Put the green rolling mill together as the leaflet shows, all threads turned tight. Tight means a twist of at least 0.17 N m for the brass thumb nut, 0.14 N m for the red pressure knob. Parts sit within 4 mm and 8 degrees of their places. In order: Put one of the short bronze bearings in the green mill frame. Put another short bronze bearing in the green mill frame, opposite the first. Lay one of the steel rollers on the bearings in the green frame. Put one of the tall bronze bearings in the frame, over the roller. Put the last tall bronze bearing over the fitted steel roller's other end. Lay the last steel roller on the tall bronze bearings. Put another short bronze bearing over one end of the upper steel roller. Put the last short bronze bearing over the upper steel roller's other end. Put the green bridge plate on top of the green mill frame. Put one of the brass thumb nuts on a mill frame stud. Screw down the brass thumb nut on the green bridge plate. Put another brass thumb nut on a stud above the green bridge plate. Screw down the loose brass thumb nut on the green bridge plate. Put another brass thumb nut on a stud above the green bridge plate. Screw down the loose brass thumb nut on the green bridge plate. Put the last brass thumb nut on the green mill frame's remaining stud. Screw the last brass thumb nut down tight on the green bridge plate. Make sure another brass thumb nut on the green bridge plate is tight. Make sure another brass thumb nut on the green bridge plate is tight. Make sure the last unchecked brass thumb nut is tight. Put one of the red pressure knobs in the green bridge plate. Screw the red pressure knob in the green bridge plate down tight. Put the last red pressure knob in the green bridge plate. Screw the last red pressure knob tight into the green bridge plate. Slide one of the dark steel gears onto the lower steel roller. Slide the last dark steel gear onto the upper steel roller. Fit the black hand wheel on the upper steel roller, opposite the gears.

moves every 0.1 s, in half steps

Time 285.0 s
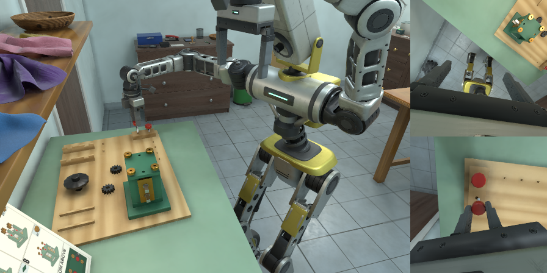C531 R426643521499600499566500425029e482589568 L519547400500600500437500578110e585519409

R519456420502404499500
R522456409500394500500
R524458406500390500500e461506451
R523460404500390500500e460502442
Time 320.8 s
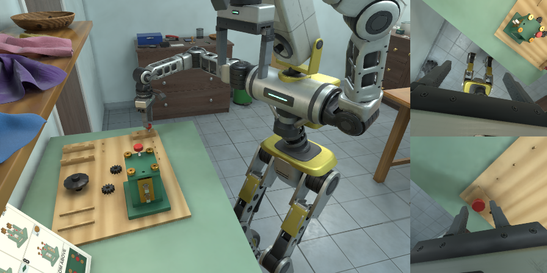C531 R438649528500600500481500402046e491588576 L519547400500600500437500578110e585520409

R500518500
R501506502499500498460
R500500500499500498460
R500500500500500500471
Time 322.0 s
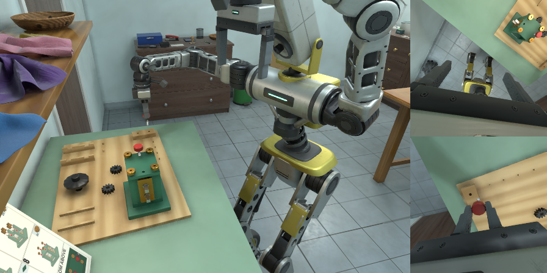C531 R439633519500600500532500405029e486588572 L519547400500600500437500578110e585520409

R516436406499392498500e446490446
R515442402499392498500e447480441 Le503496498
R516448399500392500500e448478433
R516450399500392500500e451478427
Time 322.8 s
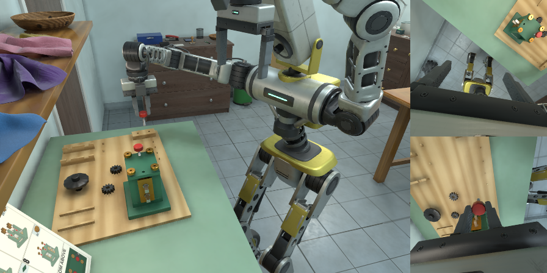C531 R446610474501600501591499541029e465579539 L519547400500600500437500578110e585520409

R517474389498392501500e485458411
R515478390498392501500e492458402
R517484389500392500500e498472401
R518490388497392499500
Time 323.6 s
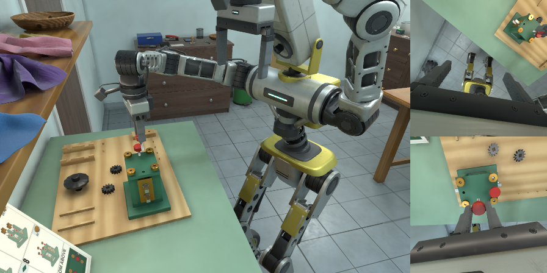C531 R454606425501600500450500587029e467570493 L519547400500600500437500578110e585520409

R509544438498422501500
R502548473498450501500
R499530494498476501500
R499510498
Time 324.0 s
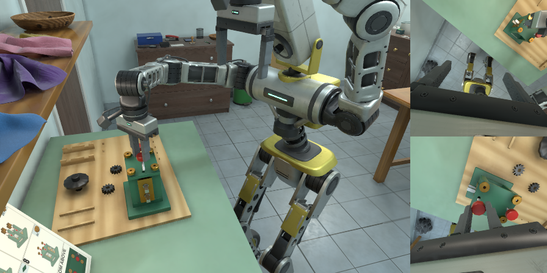C531 R455615416500600500419500559029e469574485 L519547400500600500437500578110e585520409

hold
hold
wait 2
R498502501
R498506501
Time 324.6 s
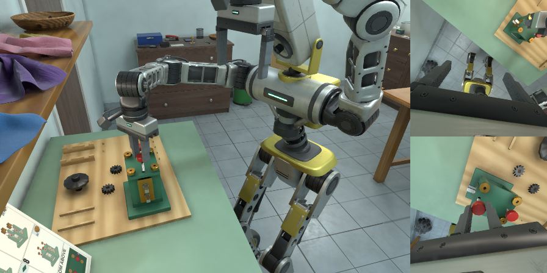C531 R455615416500600500419500559029e468575485 L519547400500600500437500578110e585520409

R498510501
R500510500
R500510500
R500510500
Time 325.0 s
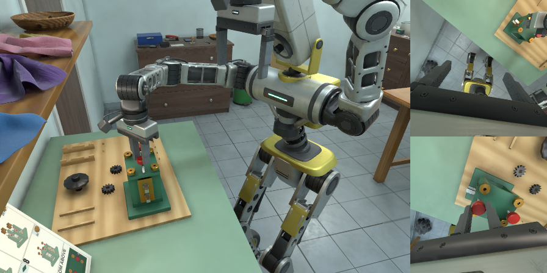C531 R455617416500600500419500559029e468576486 L519547400500600500437500578110e585520409

R500510500
R500508500
R500508500
R500506500
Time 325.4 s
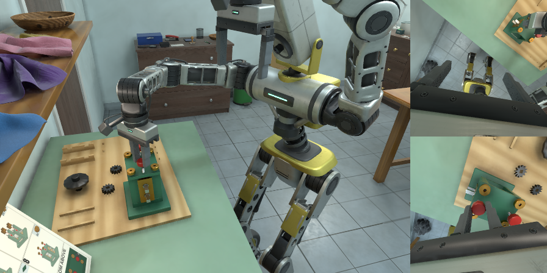C531 R454619416500600500419500559029e468577486 L519547400500600500437500578110e585520409

hold
hold
R500502500500548500500
R500502500500598500500
R500502500500614500500
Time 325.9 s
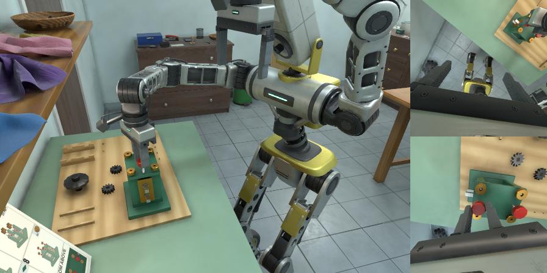C531 R454619416500600500446500584029e468577486 L519547400500600500437500578110e585520409

R500502500500616500500
R500502500500616500500e501492502
R501502502500616500500
R501502502500616500500
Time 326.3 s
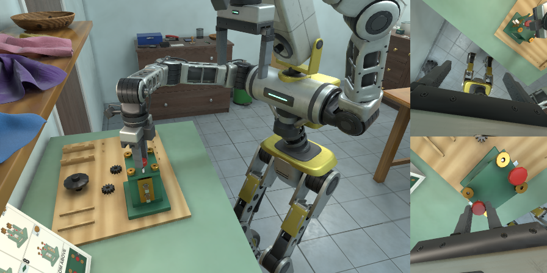C531 R454619416500600500530500595029e468575486 L519547400500600500437500578110e585520409

R501502502500616500500
R501502502500616500500
R501502502500616500500
R501502502500616500500
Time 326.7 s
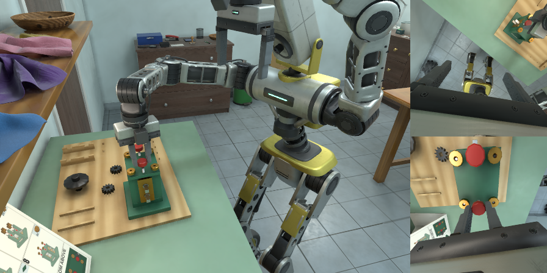C531 R455619416500600500589500547029e468575486 L519547400500600500437500578110e585520409

R502502499502618499500
R502502499502618499500
R503502501500616500500e500490500
R501502502500616500500
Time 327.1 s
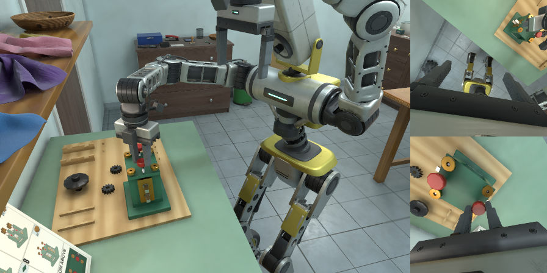C531 R455619416501600500587499450029e468573487 L519547400500600500437500578110e585520409

R500502500502616499500
R502502499502616499500
R502502499500616500500
R502502499500616500500
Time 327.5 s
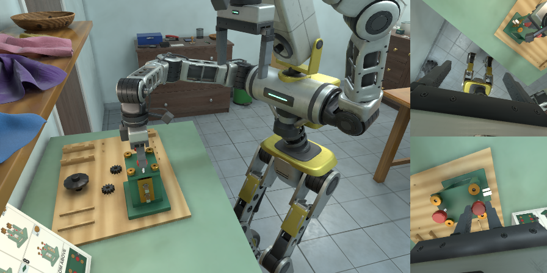C531 R455619416501600499516499401029e468572487 L519547400500600500437500578110e585520409

R500502500502616499500
R500502500502616499500
R500502500503616501500
R500502500503616501500
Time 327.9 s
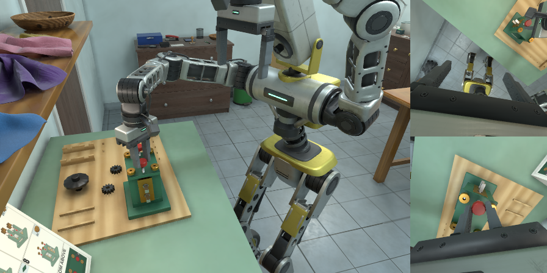C531 R455619416500600499433500426029e469571487 L519547400500600500437500578110e585520409

R500502500502608499500e504488500
R500502500500566500500
R500502500500522500500
hold
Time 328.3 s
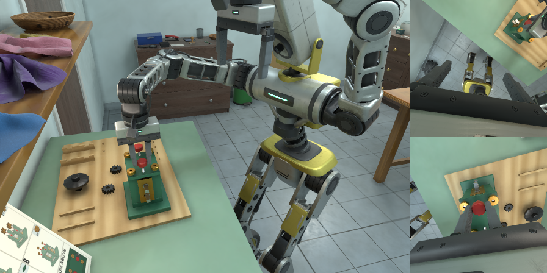C531 R455619416500600499405500469029e469569487 L519547400500600500437500578110e585520409

hold
R500502500502500499510
R500502500502500499509
hold
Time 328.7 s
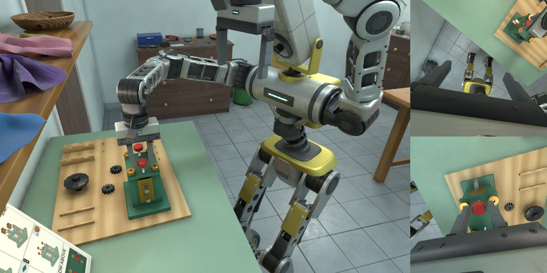C531 R455620416500600500405500469038e469569486 L519547400500600500437500578110e585520409

R500500500
R500500500500474500500
R500500500500430500500
R500500500500402500500
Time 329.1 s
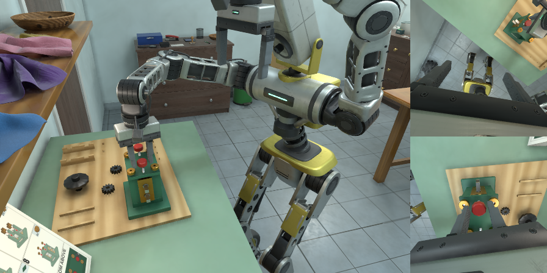C531 R455620416500600500416500446038e469570486 L519547400500600500437500578110e585520409

R501500502500392500500
R501498502499390498500
R498500501499390498500
R497500499500392500500
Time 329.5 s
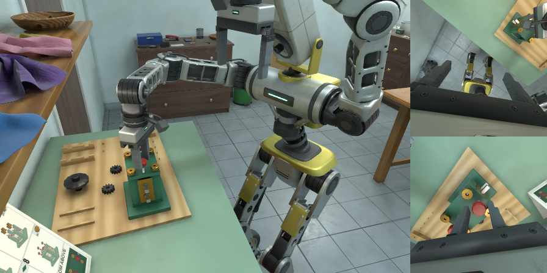C531 R455620416501600500473500404038e468572487 L519547400500600500437500578110e585520409

R500500500500392500500
R502500499500390500500
R500500500500390500500
R500500500500392500500
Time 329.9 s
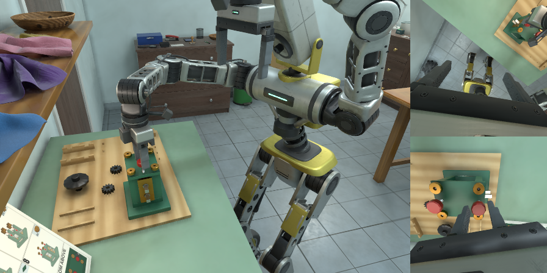C531 R455620416500600500562500422038e468573486 L519547400500600500437500578110e585520409

R500500500500392500500
R500500500499390498500
R500500500499390498500
R500500500500392500500
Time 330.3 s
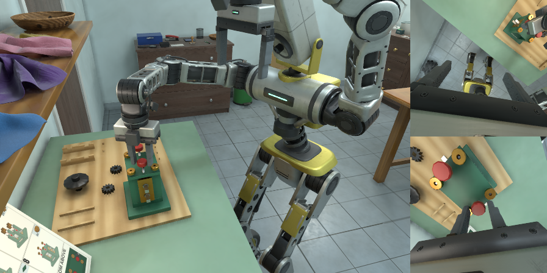C531 R455620416501600500600499493038e468575486 L519547400500600500437500578110e585520409

R500500500500392500500
R500500500500390500500
R500502500499390498500
R500500500499392498500
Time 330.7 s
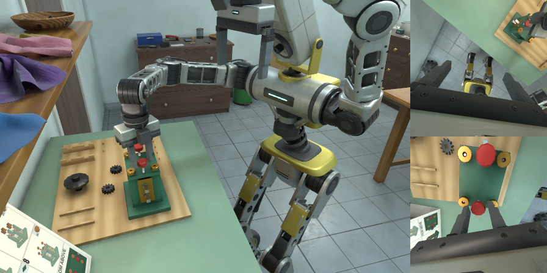C531 R455620416501600500572500570038e468576486 L519547400500600500437500578110e585520409

R500500500500392500500
R500500500500390500500
R500500500500390500500
R500500500500392500500
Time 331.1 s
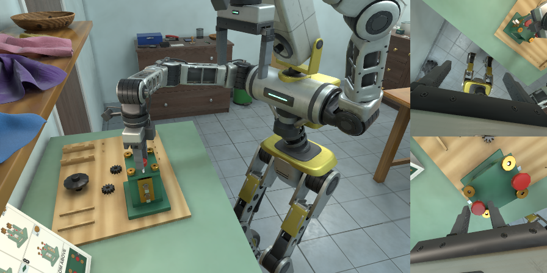C531 R455620416500600500496500600038e468577486 L519547400500600500437500578110e585520409

R500500500500392500500
R500500500500416500462
R500500500500460500500
hold
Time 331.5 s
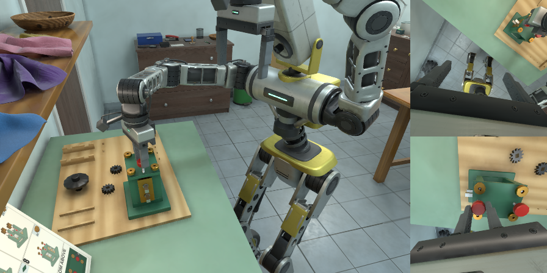C531 R455620416500600500441500581029e468577486 L519547400500600500437500578110e585520409

hold
R500500500500526500500e501492502
R500500500500572500500
R500500500500602500500
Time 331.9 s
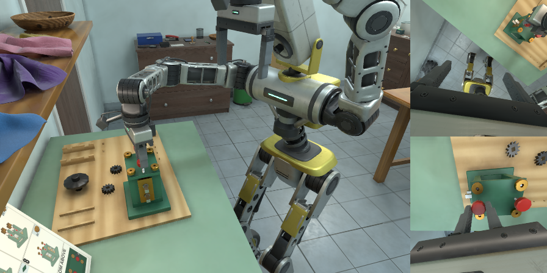C531 R455620416500600500454500589029e468576486 L519547400500600500437500578110e585520409

R500500500500610500500
R500500500500612500500
R500500500500612500500
R500500500500612500500
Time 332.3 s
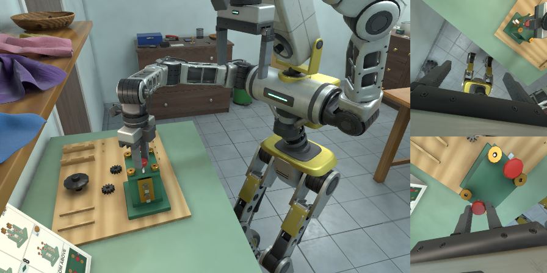C531 R455620416500600500536500593029e468576486 L519547400500600500437500578110e585520409

R500500500500612500500
R500500500500612500500
R500500500500614500500
R501500502500614500500
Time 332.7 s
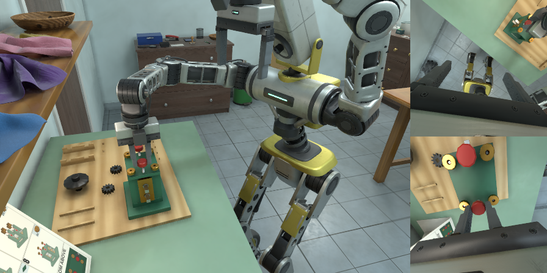C531 R455620416500600500597500523029e468575486 L519547400500600500437500578110e585520409

R501500502502612499500e502492499
R501500502502612499500
R501500502500612500500
R501500502500612500500
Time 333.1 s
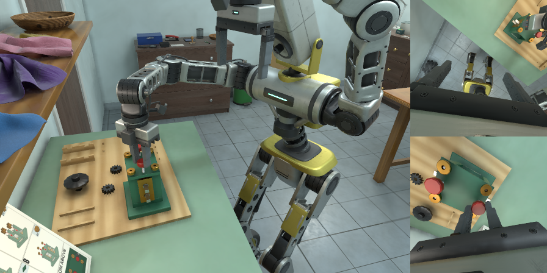C531 R455620416500600500587500450029e468574487 L519547400500600500437500578110e585520409

R501500502502612499500
R503500501502612499500
R503502501502612499500
R503502501500612500500e503486501
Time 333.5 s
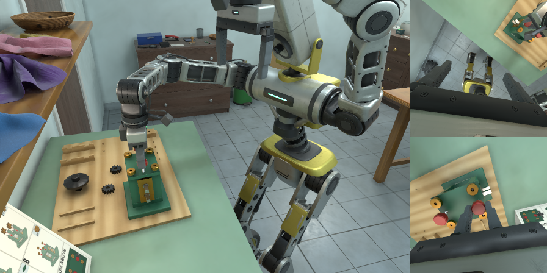C531 R454620416500600500508500400029e468573487 L519547400500600500437500578110e585520409

R503502501502612499500
R503502501502612499500
R503500501500612500500
R502500499500612500500
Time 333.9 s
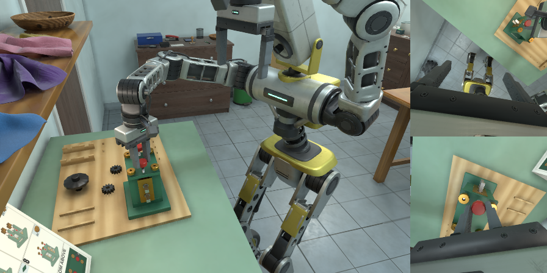C531 R454620416500600500438500422029e469570487 L519547400500600500437500578110e585520409

R502500499502612499500
R502500499500588500500
R502500499500542500500
hold
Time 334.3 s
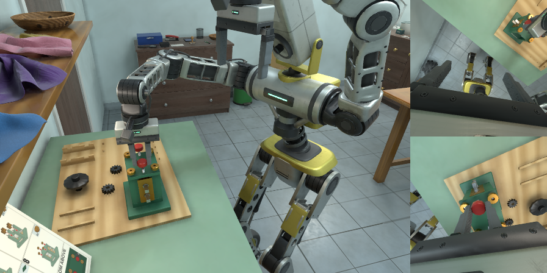C531 R455620416500600500402500481029e469569487 L519547400500600500437500578110e585520409

hold
R502500499500500500510
hold
hold
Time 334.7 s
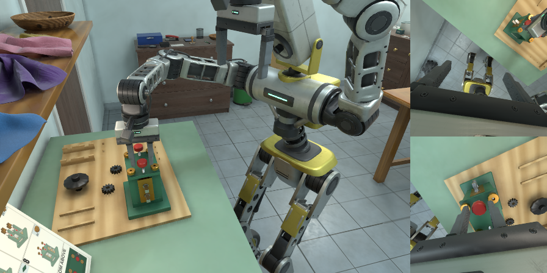C531 R455620416500600500401500483039e469569487 L519547400500600500437500578110e585520409

hold
R498500501499490498500
R498500501499450498500
R500502500500410500500
